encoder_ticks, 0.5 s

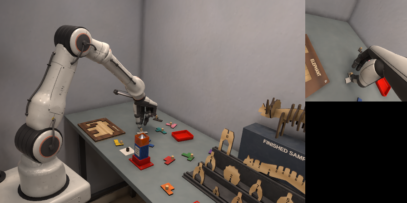R joints -7 21 109 25 17 -42, 681 127 55, 1 0 -100, 95 32 1, 24, tips 22 44 176, 34 89 178, 9 89 178, -14 57 93, -30 56 84. Torso joints 493. Base. Camera -255 -775 665, 70 62 -34, 67 -74 5
1967,2286,3290,2332,2242,1571,24,22,44,176,34,89,178,9,89,178,-14,57,93,-30,56,84,493,0,0,2048

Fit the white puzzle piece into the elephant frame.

1971,2293,3292,2341,2241,1560,25,22,44,176,34,90,178,9,90,178,-14,57,94,-29,55,85,493,0,0,2048
